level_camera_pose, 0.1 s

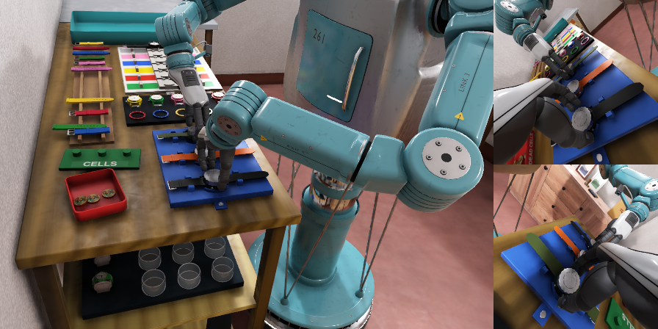R -74 460 785, -1 100 0, 45 0 -89, 53, tips 15 13 125, 23 81 126, 6 80 125. L -16 460 615, 0 100 0, 46 0 -89, 52, tips 15 -13 125, 24 -80 125, 6 -80 125. Base. Camera 1297, 6 57 82, 99 -11 0
R481615446499600500545500411053t500500500i500500500m500500500 L496615404500600500546500411052t500500500i500500500m500500500 B500500500

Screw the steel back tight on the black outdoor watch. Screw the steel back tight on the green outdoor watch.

R481615446500600500568500427043t500508500i500499500m500491500 L496615404500600500568500427038t500490500i500508500m500508500
